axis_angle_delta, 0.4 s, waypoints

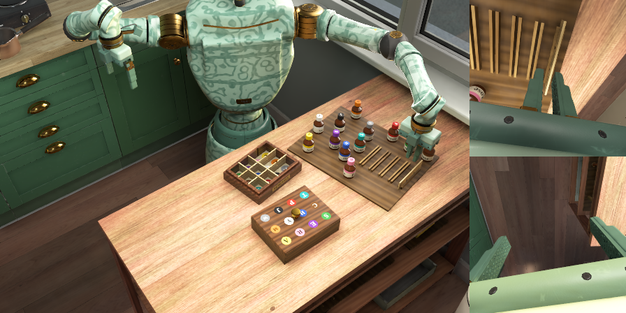R 362 -393 329, -1 1 -100, 74 67 0, 110. L 591 496 108, 0 0 -100, 76 65 0, 13. Base. Camera 1656 -99 1237, -71 2 -71, 7 100 -4

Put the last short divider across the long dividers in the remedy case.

right position: 0.0 0.0 0.0
left position: 0.9 0.6 -6.3; rotation: 0.06 0.13 0.99 0.5
base: 0.0 0.0 0.0
